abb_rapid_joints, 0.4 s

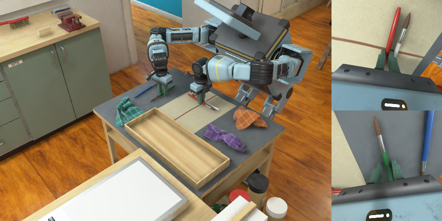R joints 125 45 -87 103 93 -94 51, 523 -224 862, -1 0 -100, 12 -99 0, 27. L joints 144 12 -105 102 -72 76 -5, 445 -6 876, 0 0 -100, -100 1 0, 11. Torso joints 308. Base. Camera 1425 945 1890, -48 -62 -62, -76 65 -6
T_ROB_R: MoveAbsJ [125.1,45.0,-87.2,102.6,92.5,-94.0,50.7], vmax, fine, tool0;
T_ROB_R: g_MoveTo 27.5;
T_ROB_L: MoveAbsJ [144.0,11.6,-105.2,102.0,-71.8,76.0,-5.1], vmax, fine, tool0;
T_ROB_L: g_MoveTo 10.6;
Set_torso [307.9];
Set_base [0.0,0.0,0.0];

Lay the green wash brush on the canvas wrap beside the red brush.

T_ROB_R: g_MoveTo 21.3;
T_ROB_L: MoveAbsJ [143.0,11.4,-106.0,101.8,-72.9,75.3,-5.1], vmax, fine, tool0;
T_ROB_L: g_MoveTo 8.2;
